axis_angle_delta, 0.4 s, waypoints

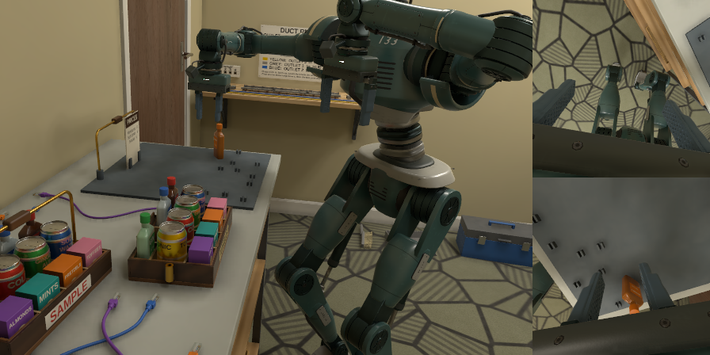R 386 -330 983, 1 1 -100, 66 -75 0, 45. L 321 144 1093, 0 0 -100, 0 -100 0, 110. Base. Camera 1021 851 1304, -55 -76 -35, -82 56 6

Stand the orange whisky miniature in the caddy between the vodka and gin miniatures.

right position: 0.0 0.1 0.0; rotation: -0.72 0.66 0.21 0.1
left position: 0.1 0.1 0.0; rotation: -0.96 -0.26 0.07 0.1
base: -3.8 -3.0 -6.0
